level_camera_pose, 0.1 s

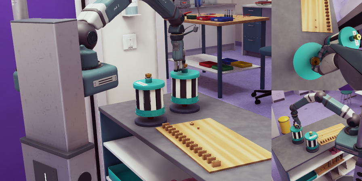R 207 409 1975, 27 80 54, -35 60 -72, 12, tips 15 42 123, 24 68 95, 4 68 101. Base. Camera 628, -2 25 97, 100 6 0
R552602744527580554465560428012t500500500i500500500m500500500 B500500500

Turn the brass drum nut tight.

R553603743527580554465560428001t507511496i500499500
